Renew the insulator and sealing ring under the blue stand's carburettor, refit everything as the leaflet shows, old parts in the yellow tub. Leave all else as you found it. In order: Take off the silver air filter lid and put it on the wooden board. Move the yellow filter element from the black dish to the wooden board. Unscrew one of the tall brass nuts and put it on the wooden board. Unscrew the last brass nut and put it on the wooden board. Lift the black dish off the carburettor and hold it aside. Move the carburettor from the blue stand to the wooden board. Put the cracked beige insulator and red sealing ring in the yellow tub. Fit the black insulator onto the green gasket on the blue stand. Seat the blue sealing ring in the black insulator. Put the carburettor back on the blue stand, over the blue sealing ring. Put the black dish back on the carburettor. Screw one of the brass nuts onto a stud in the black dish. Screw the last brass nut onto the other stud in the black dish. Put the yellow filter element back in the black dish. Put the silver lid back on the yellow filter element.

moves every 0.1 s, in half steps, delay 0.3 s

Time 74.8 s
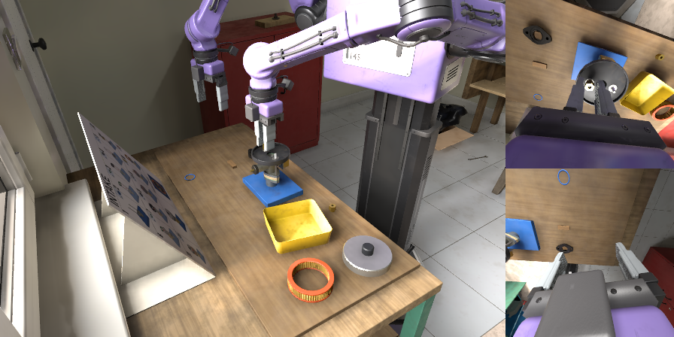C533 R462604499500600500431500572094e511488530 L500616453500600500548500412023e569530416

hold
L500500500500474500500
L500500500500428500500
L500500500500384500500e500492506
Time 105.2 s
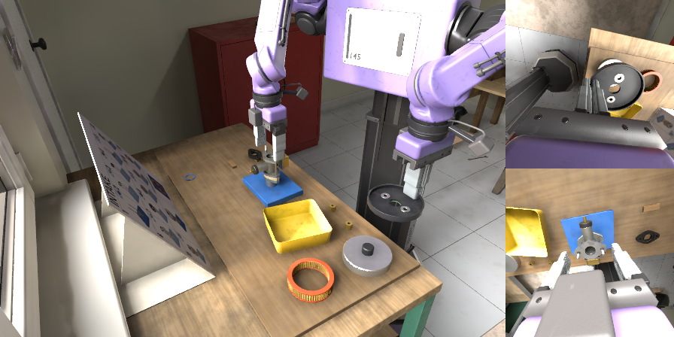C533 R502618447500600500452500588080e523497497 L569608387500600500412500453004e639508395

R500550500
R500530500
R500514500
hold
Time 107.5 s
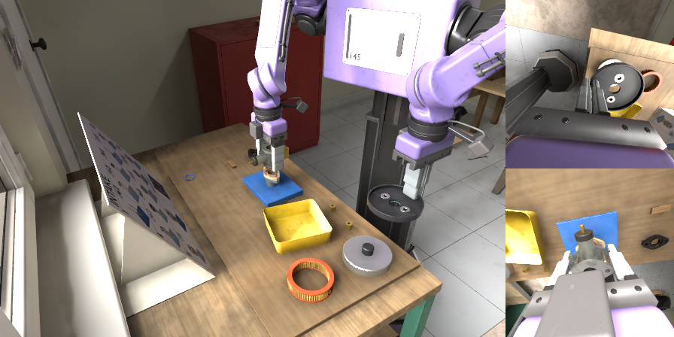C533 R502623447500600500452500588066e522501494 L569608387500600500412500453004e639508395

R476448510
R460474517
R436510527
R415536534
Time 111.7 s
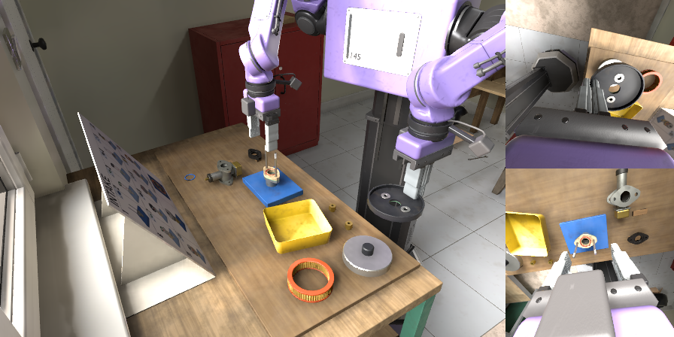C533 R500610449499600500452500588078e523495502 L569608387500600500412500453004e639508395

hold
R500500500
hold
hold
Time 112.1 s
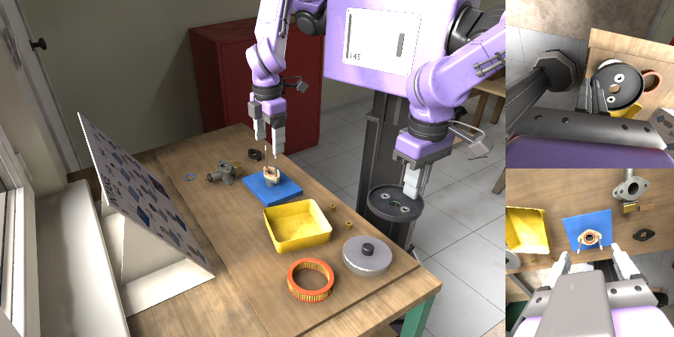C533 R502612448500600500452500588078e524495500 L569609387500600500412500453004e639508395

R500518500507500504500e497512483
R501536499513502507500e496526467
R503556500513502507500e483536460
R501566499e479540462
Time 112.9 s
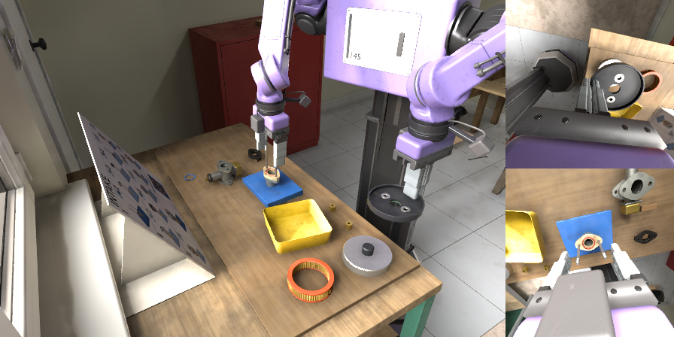C533 R503622447497600507453493588078e522500494 L569608387500600500412500453004e639508395

R500536500
hold
hold
hold
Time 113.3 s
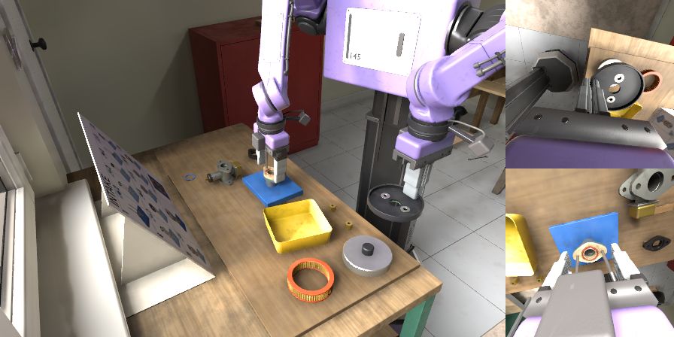C533 R502633447497600508453492588078e518508489 L569608387500600500412500453004e639508395

R501500501499500501460
R500500500500500500460
R500500500500500500460
R500500500500500500490
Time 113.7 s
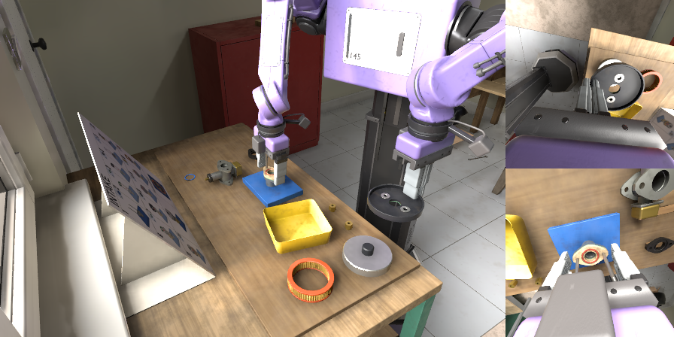C533 R502634447497600507453492588077e517509488 L569608387500600500412500453004e639508395

R500502500500500500490
R500502500500500500490
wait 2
R500488500
R500470500
R500446500
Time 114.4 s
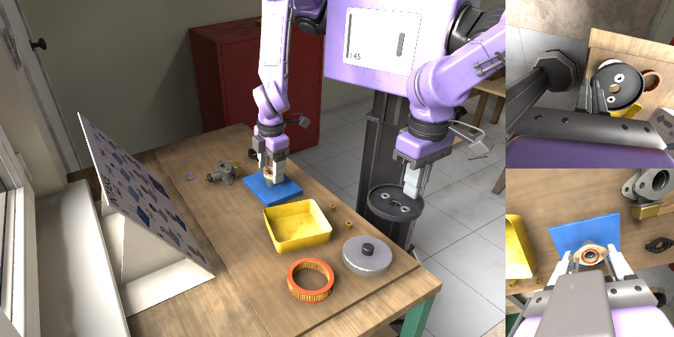C533 R502634447497600507453493588065e517509488 L569608387500600500412500453004e639508395

R500428500
R500418500
R500416500
R500424500
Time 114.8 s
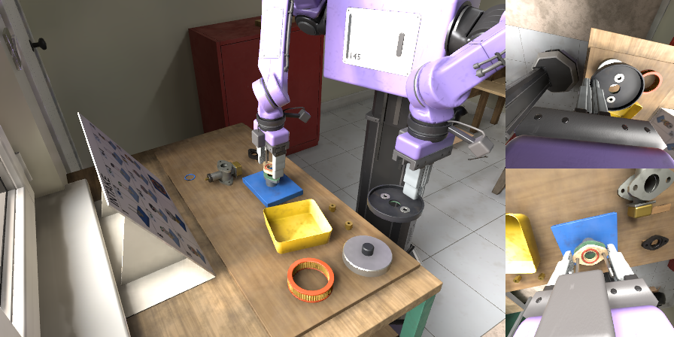C533 R502628447496600506453493588065e518506490 L569609387500600500412500453004e639508395

R500438500
R500460500
hold
hold
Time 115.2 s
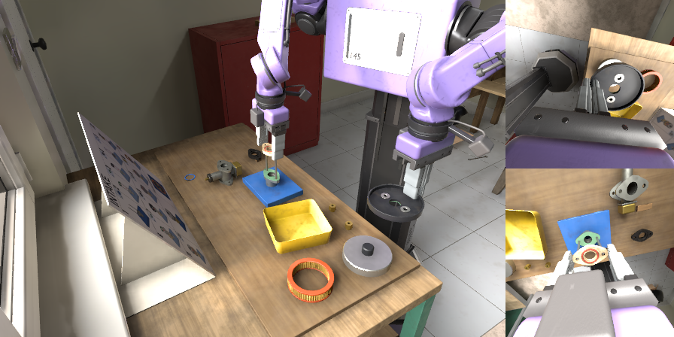C533 R502615447496600507453493588065e520498497 L569608387500600500412500453004e639508395

hold
hold
R501484496494498497500
R506468489487496493500
R510468473487492493500
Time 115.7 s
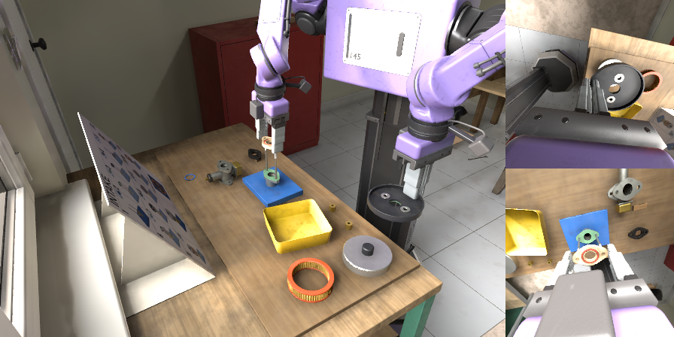C533 R502611447497600507453492588065e521496500 L569608387500600500412500453004e639508395

R513484456491486494500
R518514431497476497500
R522538409499470499500
R529554394500464500500
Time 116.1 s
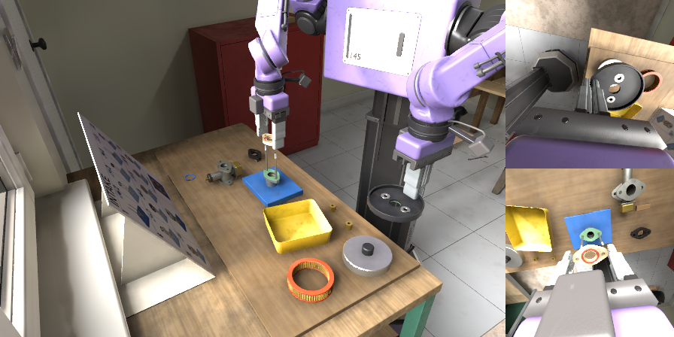C533 R503607445499600502451498587065e519494504 L569608387500600500412500453004e639508395

R531560387499462501500
R534562387497460500500e486596424
R534562387497460500500e474610432
R531558395497464500500e469616444
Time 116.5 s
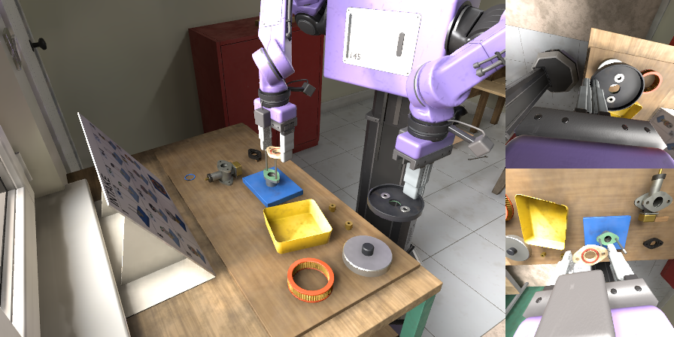C533 R506612432500600501438499579065e518502494 L569608387500600500412500453004e639508395

R525554407497468500500e476616451
R517552432497478500500e483598466
R510548459497486500500e487574479
R504534482e491544489
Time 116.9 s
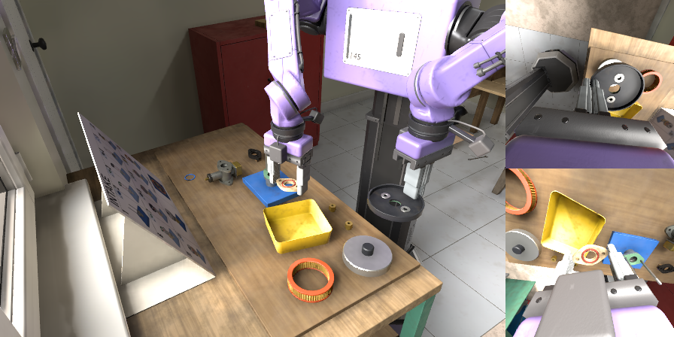C533 R512622413501600501422500562065e514520482 L569608387500600500412500453004e639508395

Re494520497
R499504499499500501500
hold
hold
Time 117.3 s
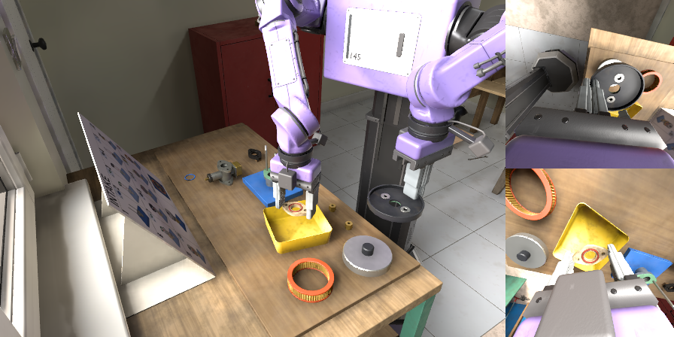C533 R514630404501600501415500553065e512535477 L569608387500600500412500453004e639508395

R500500500
R500508500
R501524501
R503542503
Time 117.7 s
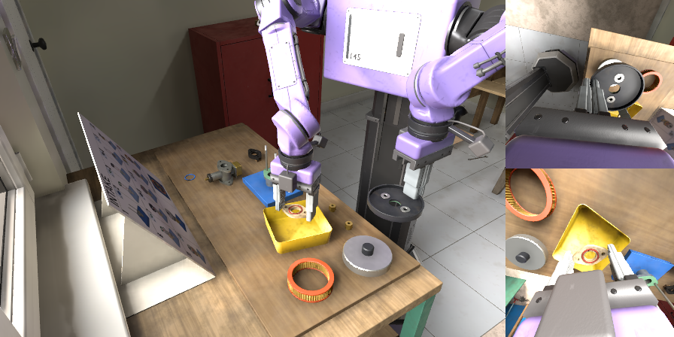C533 R514631403500600500415500553065e511535477 L569608387500600500412500453004e639508395

R504554501
R501556501e494542494
R500554500e490548496
R500544500
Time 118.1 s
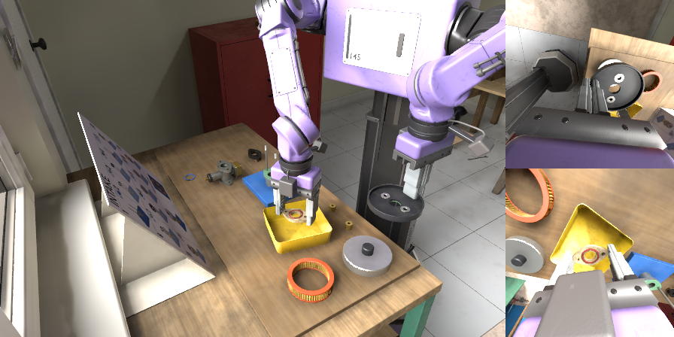C533 R514635404500600500415500553065e512537476 L569608387500600500412500453004e639508395

R500526500
hold
hold
hold
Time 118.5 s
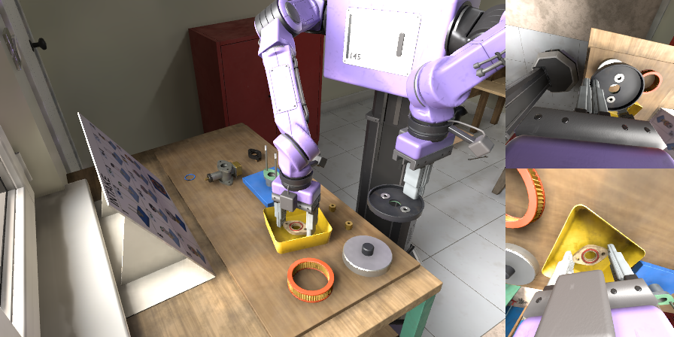C533 R515644404500600500415500553065e511545475 L569609387500600500412500453004e639508395

R500500500500500500514
R500500500500500500506
hold
hold
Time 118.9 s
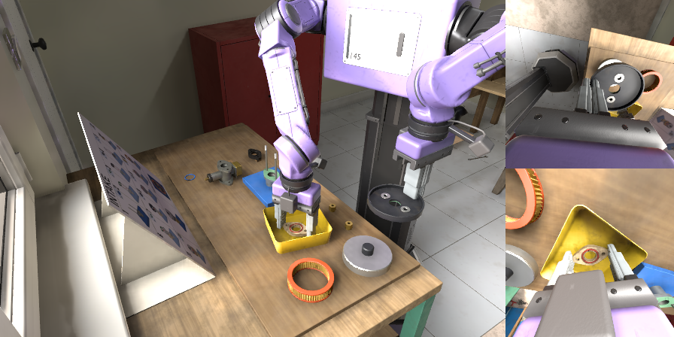C533 R515645404500600500415500553070e511546475 L569608387500600500412500453004e639508395

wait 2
R500480500
R500460500
R499438501
R500426503
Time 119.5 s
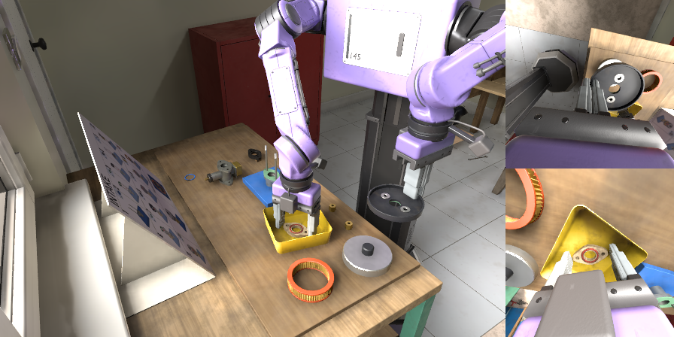C533 R515645403500600500415500553071e511546475 L569608387500600500412500453004e639508395

R497410508
R496398516500502500500e483428531
R489396537500506500500
R483404559501510499505
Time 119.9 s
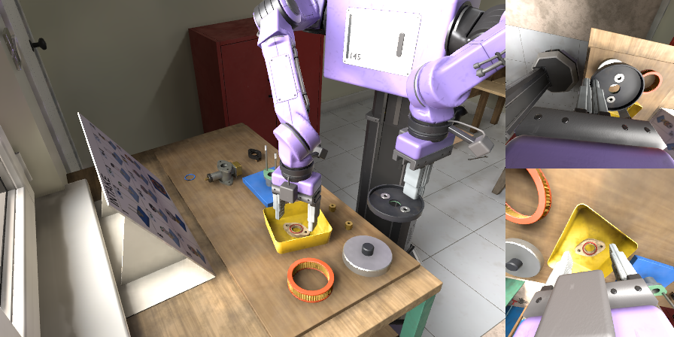C533 R515636404500600500415500553071e510539476 L569608387500600500412500453004e639508395

R475426588501516499500
R471448609501518499500
R467470625501522499500
R464482630503522500500e468430592
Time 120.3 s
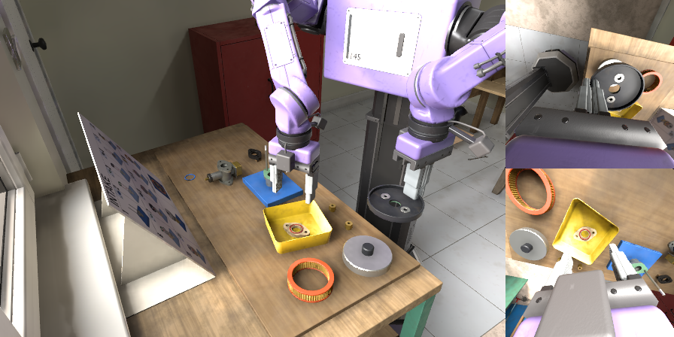C533 R513619409500600499417500556076e507525483 L569609387500600500412500453004e639508395

R465490632503524500500e469440593
R464494633503522500500
R464496633501522499500
R464496633501522499500
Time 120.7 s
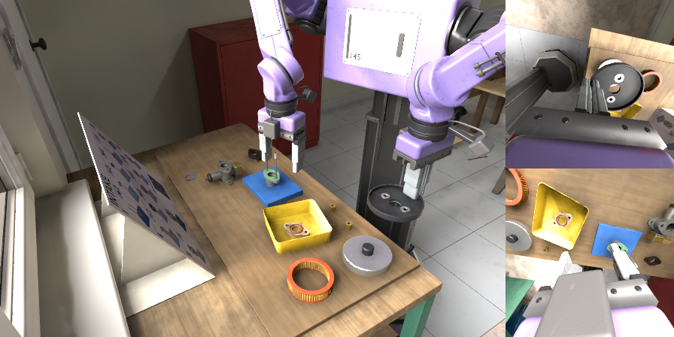C533 R508612428500600499424500565076e502510498 L569608387500600500412500453004e639508395

R464494636501524499500
R462496634503524500500e495468605
R464504633503524500500e496476603
R465516629503522500500e498486593
